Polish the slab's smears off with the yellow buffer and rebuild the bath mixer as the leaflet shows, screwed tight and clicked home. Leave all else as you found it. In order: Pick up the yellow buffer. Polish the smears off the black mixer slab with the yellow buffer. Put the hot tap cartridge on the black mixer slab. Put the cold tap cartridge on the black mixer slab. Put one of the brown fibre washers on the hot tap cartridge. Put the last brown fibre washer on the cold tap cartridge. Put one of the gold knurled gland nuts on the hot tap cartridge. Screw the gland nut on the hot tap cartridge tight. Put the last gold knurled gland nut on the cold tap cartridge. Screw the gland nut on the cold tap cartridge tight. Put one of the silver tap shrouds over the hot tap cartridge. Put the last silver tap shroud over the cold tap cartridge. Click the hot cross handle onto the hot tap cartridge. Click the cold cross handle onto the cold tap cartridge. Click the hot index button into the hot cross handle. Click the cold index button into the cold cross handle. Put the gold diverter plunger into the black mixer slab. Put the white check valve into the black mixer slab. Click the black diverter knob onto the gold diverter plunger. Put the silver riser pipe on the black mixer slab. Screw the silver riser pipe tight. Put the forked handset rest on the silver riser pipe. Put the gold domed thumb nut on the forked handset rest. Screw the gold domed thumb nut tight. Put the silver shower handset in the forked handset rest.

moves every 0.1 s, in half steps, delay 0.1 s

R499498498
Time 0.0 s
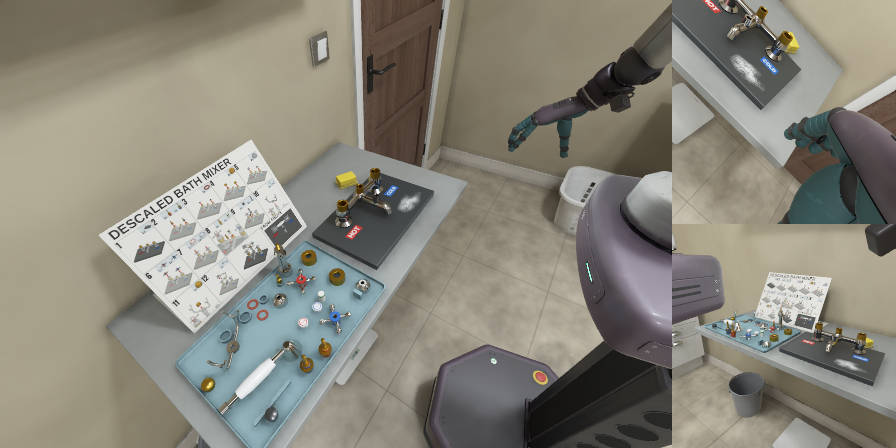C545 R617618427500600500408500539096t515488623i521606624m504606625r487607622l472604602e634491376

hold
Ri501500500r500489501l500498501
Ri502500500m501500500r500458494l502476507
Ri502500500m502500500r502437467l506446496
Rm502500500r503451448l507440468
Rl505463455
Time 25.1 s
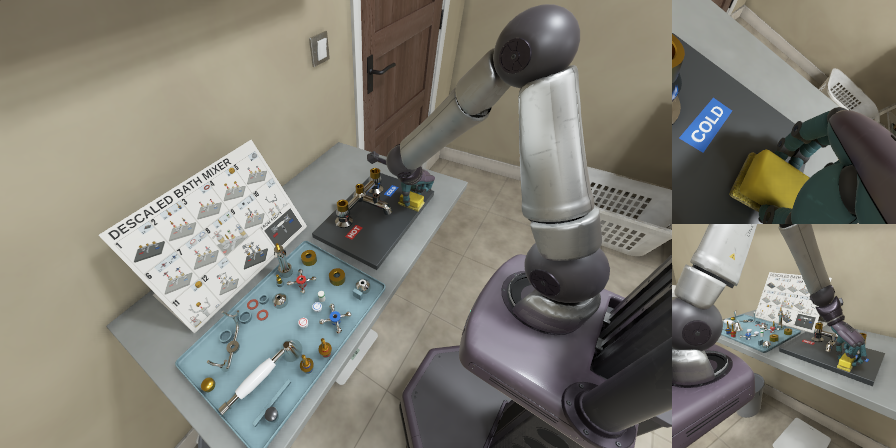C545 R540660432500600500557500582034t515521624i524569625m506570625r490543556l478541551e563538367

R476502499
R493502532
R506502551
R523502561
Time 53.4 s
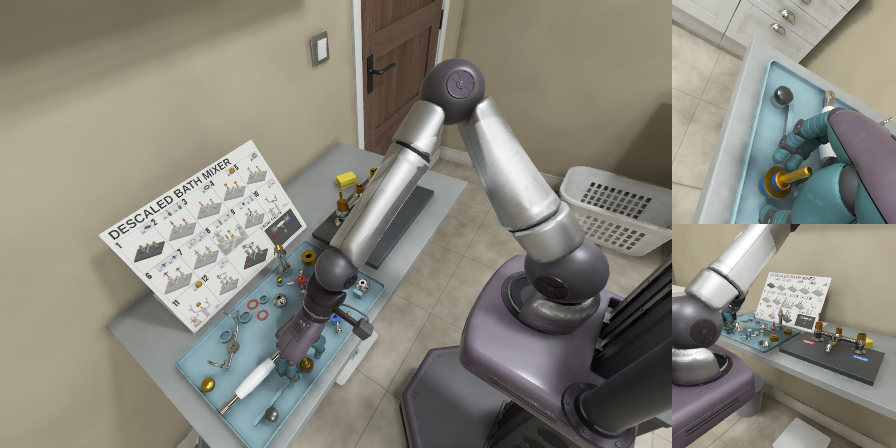C545 R471663311500600500423500436039t515520624i524573625m507574625r490540566l479539560e541555376

hold
R500498500
Rt500504500i500496500m500495500
hold
R501498498t500504500i500496500m500495500
Rt500504500i500496500m500495500
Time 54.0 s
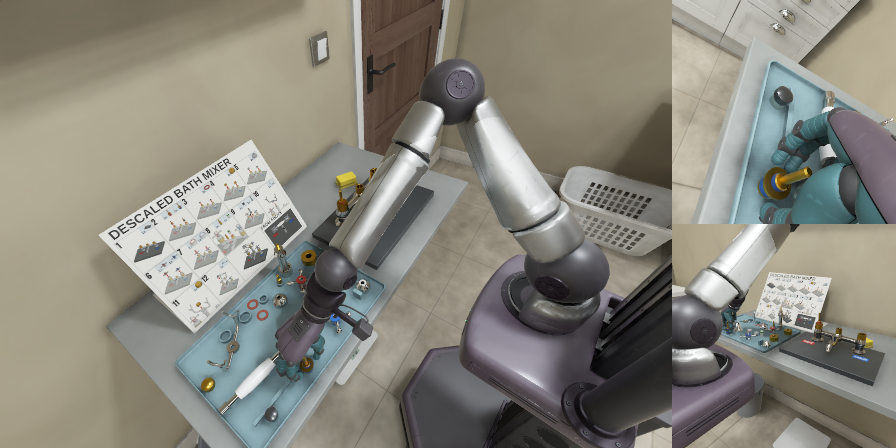C545 R470663311500600500423500436033t515523624i524570625m507570625r490540566l479539560e540555376

Ri500496500m500495500
Rt500503500i500496500m500495500
Rt500499500i500496500m500499500
Ri500495500m500501500
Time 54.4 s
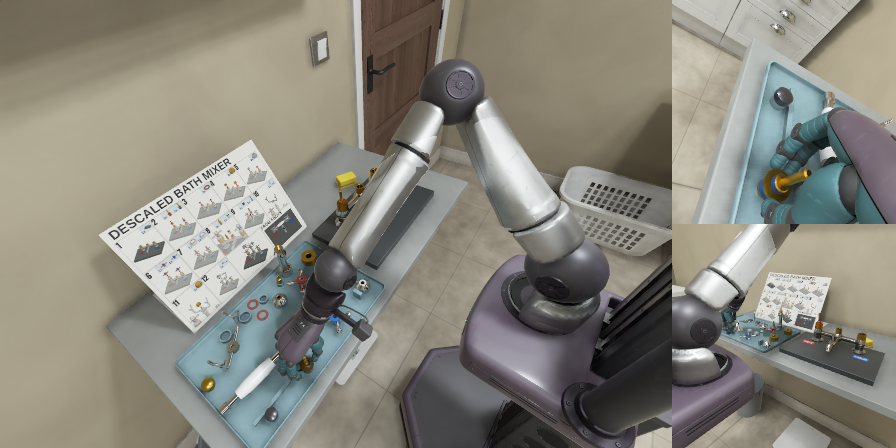C545 R470663311500600500423500436025t515525624i524566625m507565626r490540566l479539560e540555376

Rt500503500i500499500m500498499
Rt501510498i499499499m500495498r500500499l500500499
Rt501513497i499498499m499494498r500500497l500500497
Rt501509498l501500497
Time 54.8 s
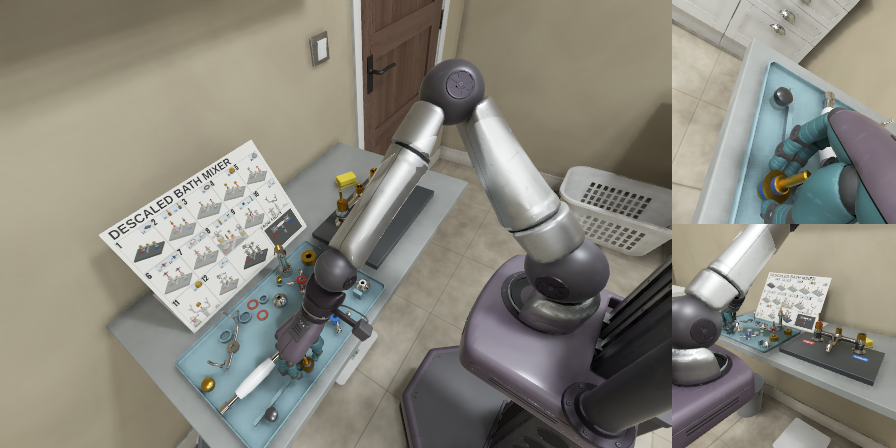C545 R470663311500600500423500436024t515525624i524564625m507564625r490540566l479539559e540555376

R503494502t501509498i500495499r500500497
R505470509m500494498r500500497l501501498e521506529
R512446524t500510498l500500498e544504547
R523438561500504500500r500500497l500500498e576506569
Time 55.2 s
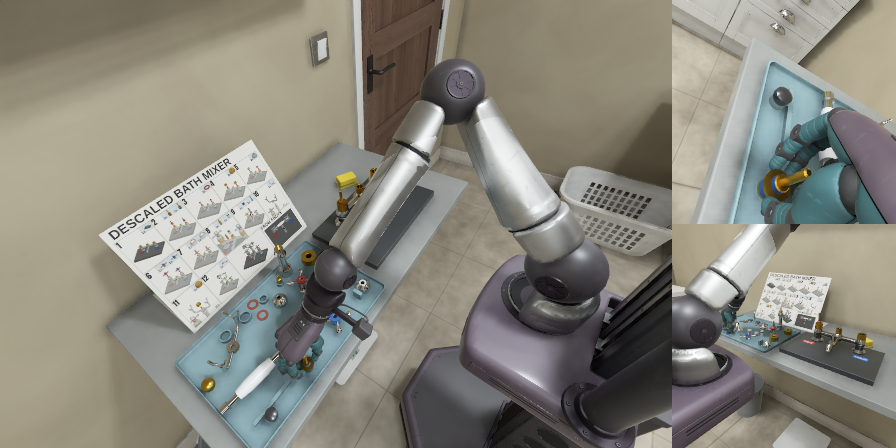C545 R470662311500600500423500436023t515527624i524564625m506564625r490540562l479540556e541555377

R536448604500508500500t500511497l500500498
R545460634500512500500t500513497i499495498m500493498r500501497l500501498
R548468646500514500500i499494498l500501498
R550470648500514500500r499501498l500501498
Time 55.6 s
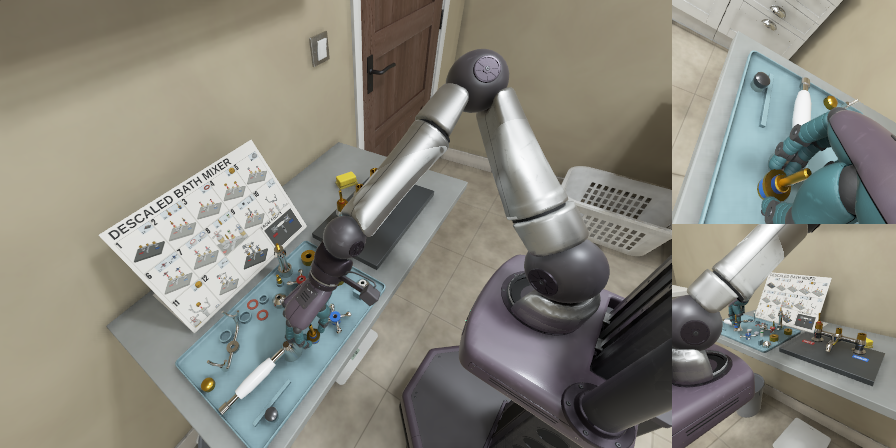C545 R475653326500600500421500439022t515527624i524564625m506564625r491540559l479540553e556556390

R550470648500512500500
R549470649500512500500r499501499l500501499e630548558
R549470649500512500500e623550547
R549472649500514500500e615548534
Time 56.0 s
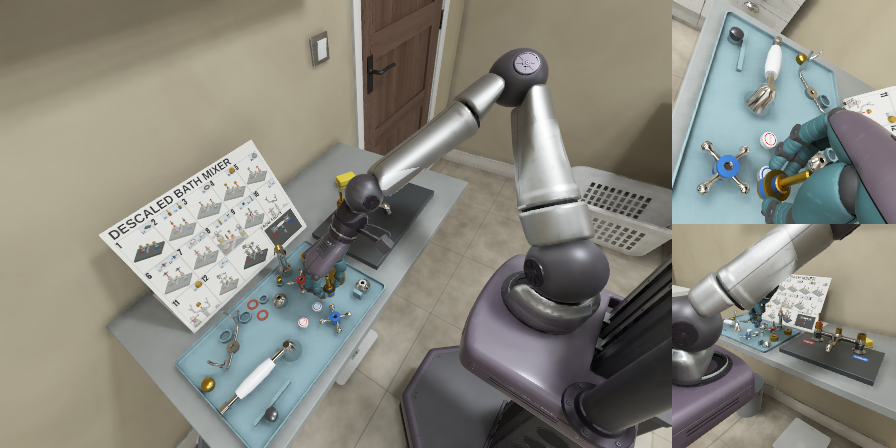C545 R483648351500600500417500445022t515527624i524564625m506564626r490541557l478541551e579562401

R549472649501514498500m500492497r500501499e607544522
R550472648501514498500
R547470648501512498500
R547470648500512500500
